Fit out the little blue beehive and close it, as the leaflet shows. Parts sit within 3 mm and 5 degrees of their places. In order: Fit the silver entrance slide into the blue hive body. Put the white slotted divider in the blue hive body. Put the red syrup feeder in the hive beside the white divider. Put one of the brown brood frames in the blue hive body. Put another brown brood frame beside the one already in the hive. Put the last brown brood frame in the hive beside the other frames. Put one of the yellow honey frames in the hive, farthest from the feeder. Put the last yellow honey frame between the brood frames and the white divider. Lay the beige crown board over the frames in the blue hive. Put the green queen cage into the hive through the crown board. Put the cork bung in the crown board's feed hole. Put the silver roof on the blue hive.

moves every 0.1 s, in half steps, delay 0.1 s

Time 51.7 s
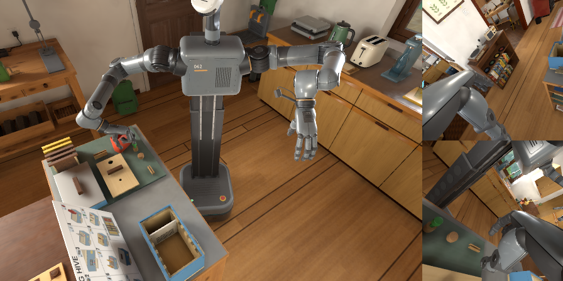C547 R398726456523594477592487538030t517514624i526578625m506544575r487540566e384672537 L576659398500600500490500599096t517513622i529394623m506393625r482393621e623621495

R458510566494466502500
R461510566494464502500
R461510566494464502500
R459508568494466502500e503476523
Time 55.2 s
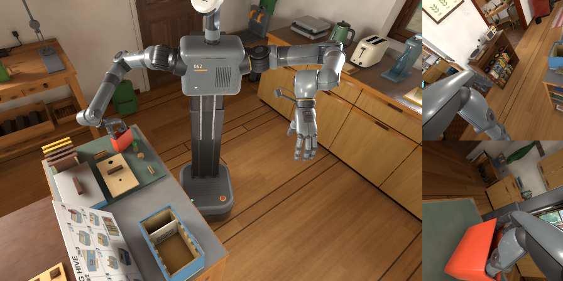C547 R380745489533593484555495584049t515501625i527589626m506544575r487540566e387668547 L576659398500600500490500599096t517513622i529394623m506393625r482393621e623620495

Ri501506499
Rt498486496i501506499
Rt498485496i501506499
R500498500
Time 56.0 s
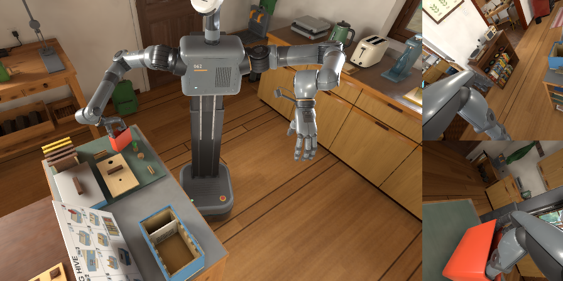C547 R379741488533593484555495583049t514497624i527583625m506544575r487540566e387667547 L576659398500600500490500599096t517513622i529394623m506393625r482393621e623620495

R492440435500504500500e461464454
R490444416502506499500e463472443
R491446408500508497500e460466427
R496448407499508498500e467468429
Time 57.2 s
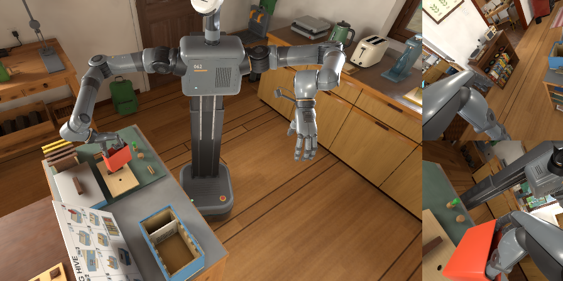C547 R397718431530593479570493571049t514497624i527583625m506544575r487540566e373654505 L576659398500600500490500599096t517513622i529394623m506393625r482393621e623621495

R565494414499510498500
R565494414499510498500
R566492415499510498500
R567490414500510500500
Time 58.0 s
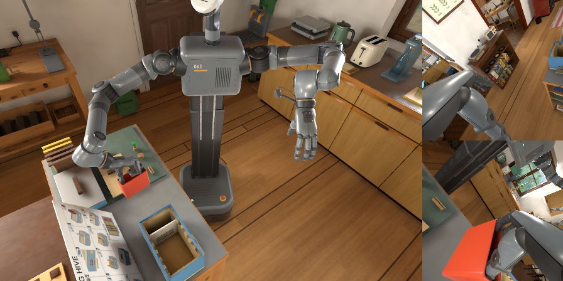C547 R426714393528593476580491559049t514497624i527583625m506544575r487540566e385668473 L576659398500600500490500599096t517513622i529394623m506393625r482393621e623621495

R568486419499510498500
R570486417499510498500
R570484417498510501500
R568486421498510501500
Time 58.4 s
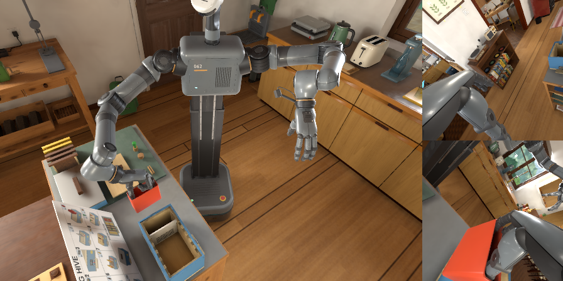C547 R439711377527593474584491554049t514497624i527583625m506544575r487540566e394670461 L576659397500600500490500599096t517513622i529394623m506393625r482393621e623620495

R560494430499508498500
R546506446499508498500
R528514468
R511518489
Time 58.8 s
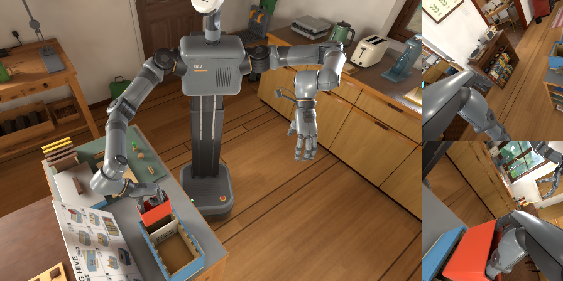C547 R451712362525593473587490549049t514497624i527583625m506544575r487540566e409668447 L576659397500600500490500599096t517513622i529394623m506393625r482393621e623620495

R502512499
hold
hold
hold
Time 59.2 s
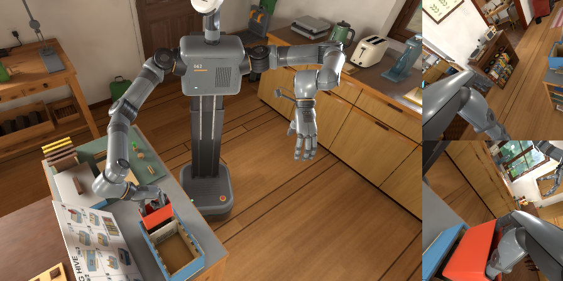C547 R451713362526593472587491549049t514497624i527583625m506544575r487540566e410669447 L576659398500600500490500599096t517513622i529394623m506393625r482393621e623620495

hold
R503504500498500501500
R504508502495498504500
R504510502495498504500
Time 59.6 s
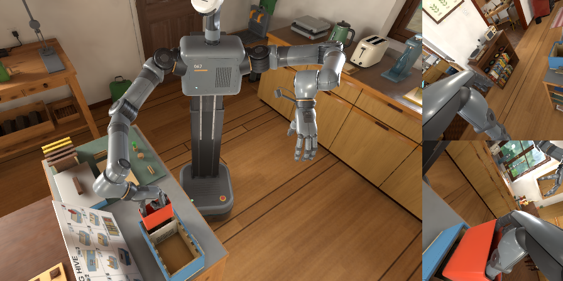C547 R452714362524593471587493549049t514497624i527583625m506544575r487540566e409669447 L576659397500600500490500599096t517513622i529394623m506393625r482393621e623620495

R504510502497498502500
R501510502
R500510500
R498510501
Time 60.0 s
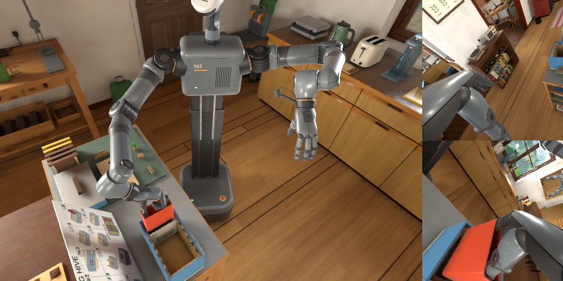C547 R452717362524592470586494550049t514497624i527583625m506544575r487540566e410670447 L576659398500600500490500599096t517513622i529394623m506393625r482393621e623620495

R500510503
R500510503
R500510500
R500510500
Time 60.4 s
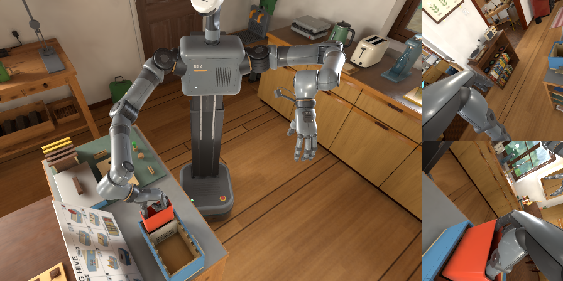C547 R452719362524592470586494550049t514497624i527583625m506544575r487540566e410671448 L576659398500600500490500599096t517513622i529394623m506393625r482393621e623620495

R500510500
R498512501
R498510501
R500510503
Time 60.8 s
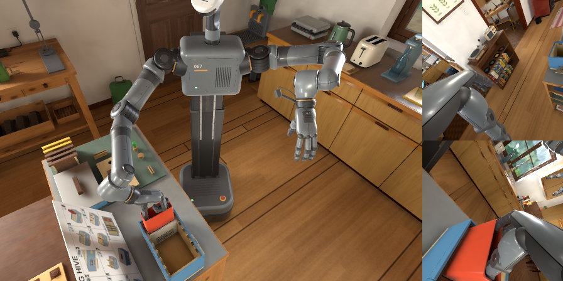C547 R452722362524592470586494550049t514497624i527583625m506544575r487540566e410672448 L576659397500600500490500599096t517513622i529394623m506393625r482393621e623620495

R500510503
R500510500
R500510500
R500508503
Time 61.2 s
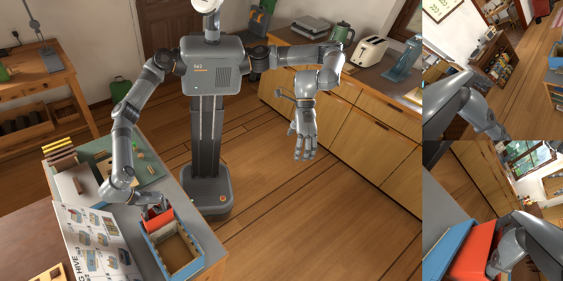C547 R452724362524592470586494550049t514497624i527583625m506544575r487540566e411673448 L576659398500600500490500599096t517513622i529394623m506393625r482393621e623620495

R500510503
R498508501
hold
hold
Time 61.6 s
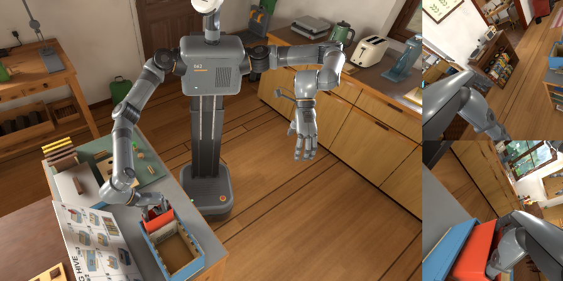C547 R451726363524592470586494550049t514497624i527583625m506544575r487540566e411673448 L576659398500600500490500599096t517513622i529394623m506393625r482393621e623620495

hold
R500510500500500497500
R498526501
R500548500499502498500
R500566500499502498500
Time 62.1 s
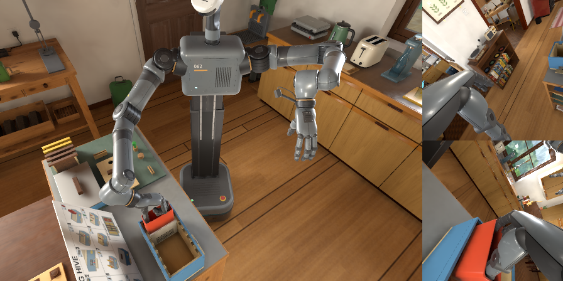C547 R451730363525592470586493550049t514497624i527583625m506544575r487540566e413675448 L576659398500600500490500599096t517513622i529394623m506393625r482393621e623620495

R500568500
R499558498
R500538500
R500522500
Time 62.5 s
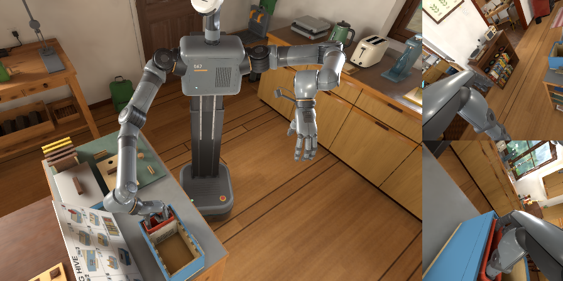C547 R452744363526592470586492550049t514497624i527583625m506544575r487540566e419677446 L576659397500600500490500599096t517513622i529394623m506393625r482393621e623620495

R498508501
hold
hold
hold
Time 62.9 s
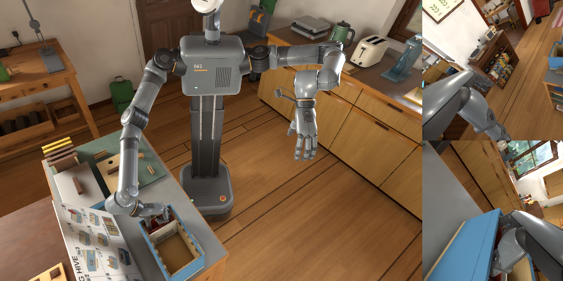C547 R452746363526592470586492550049t513497624i527583625m506544575r487540566e420677446 L576659398500600500490500599096t517513622i529394623m506393625r482393621e623620495

Rt503502500i499495500
R500498500t503508500i499490500
Rt503509500i499489500
Rt502508499i499488499
R498498501t501508499i499493499
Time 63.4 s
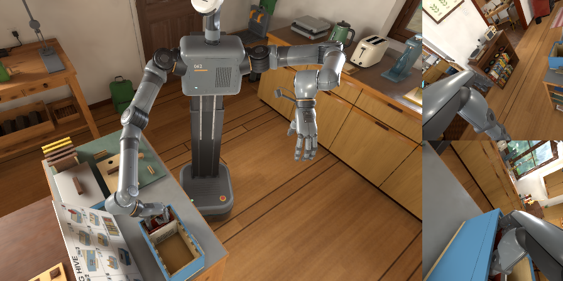C547 R452745363525592470586493550034t516506624i526571625m506544575r487540566e420677446 L576659398500600500490500599096t517513622i529394623m506393625r482393621e623620495

R498494501t500509500i499494500
R500482500t500511500
R501466502t501511500i500497500
R500442503t501511500
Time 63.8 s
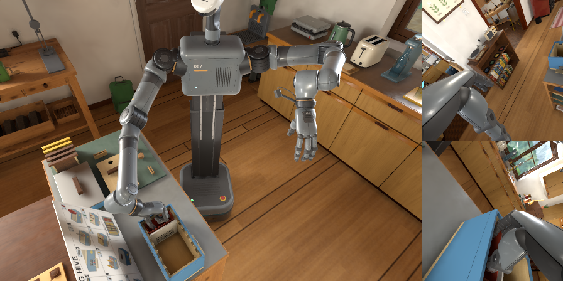C547 R452743363525592470586493550021t517517624i525566625m506544575r487540566e419677446 L576659397500600500490500599096t517513622i529394623m506393625r482393621e623620495

R495422504500502500500t500501500i500498500
R486428511503510500500t500503499i499494498m500500499r500500499e450488521
R475448520505518503500t500502500i500499500m500501500r500500501
R460474526507526505500t500505500i500502500
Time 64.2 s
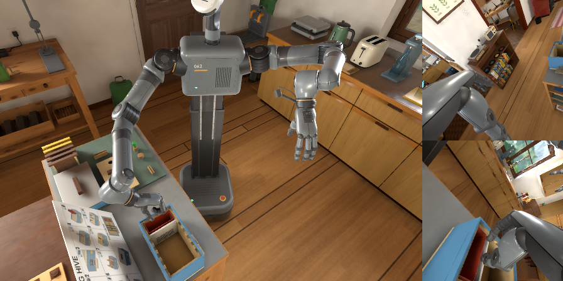C547 R448727365521593469590494543012t517524623i525561624m506544574r487540566e407675452 L576659398500600500490500599096t517513622i529394623m506393625r482393621e623621495

R449490532508530504500i500503501m500500501r500500501
R446496535508534504500i500499500
R448498534508534504500t500506498i499493498m500499498r500500498
R448498534508534507500t500502500i500499500m500500499r500500499
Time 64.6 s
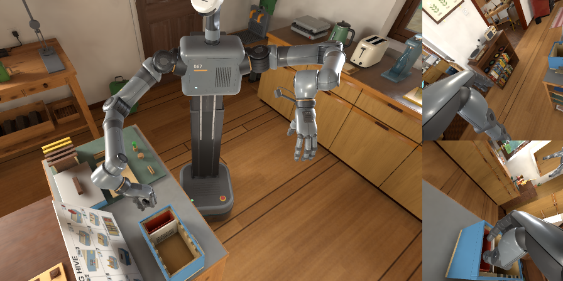C547 R436725372510595471598495519008t517528623i525561624m506544575r487540567e395676465 L576659398500600500490500599096t517513622i529394623m506393625r482393621e623620495

R446498532508534507500i500503501
R446498532509534505500m500500501r500500501
R445496533509534505500
R446496532507534505500
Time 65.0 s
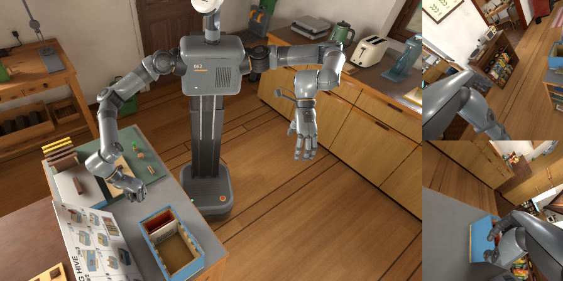C547 R424725380498597476600500492008t517529624i525564625m506544575r487540567e386673477 L576659398500600500490500599096t517513622i529394623m506393625r482393621e623620495

R446498532507534505500
R442500536508534507500
R435500541507534505500e468462556
R425502546504534505500e468456566
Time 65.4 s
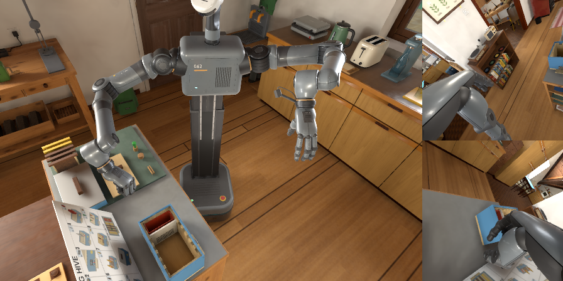C547 R410724388488598482594505466008t517529624i525564625m506544575r487540567e378666488 L576659398500600501490500599096t517513622i529394623m506393625r482393621e623621495

R417504553499534506500e474462574
R412504553498534504500e480462574
R411506555498534504500e486464572
R411506555499536506500e492472570
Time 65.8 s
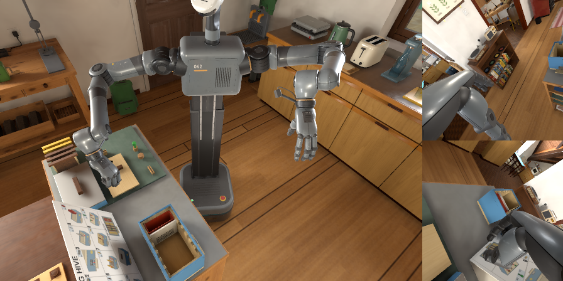C547 R390725400481597485581507442008t517529624i525564625m506544575r487540567e374658505 L576659398500600500490500599096t517513622i529394623m506393625r482393621e623621495

R411506555501536504500e497484568
R412506554501534504500e501488563
R412506554499534506500
R410506553498532504500
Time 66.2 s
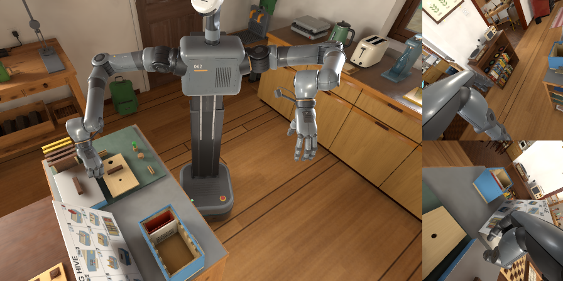C547 R370726412475596491562509422008t517529624i525564625m506544575r487540567e374655519 L576659398500600501490500599096t517513622i529394623m506393625r482393621e623621495

R408506554497530502500
R409510556494524499500
R408512554492520496500
R408512554491516495500
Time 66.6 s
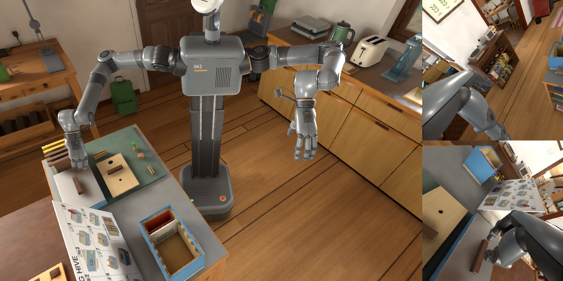C547 R353727423474596492548506412008t517529624i525564625m506544575r487540567e376658528 L576659398500600500490500599096t517513622i529394623m506393625r482393621e623621495

R408514554489514493500e515524526
R409514556488514491500e512526516
R409514556488516494500e510526510
R419516549489514496500
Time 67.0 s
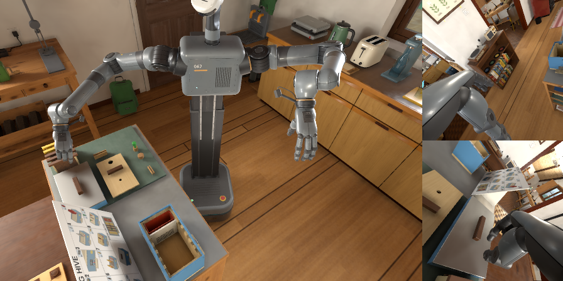C547 R332731436478597486538496407008t517529624i525564625m506544575r487540567e379663534 L576659398500600500490500599096t517513622i529394623m506393625r482393621e623621495

R432520540492510496500
R457522523495506497500
R482520509499504498500
R495512504
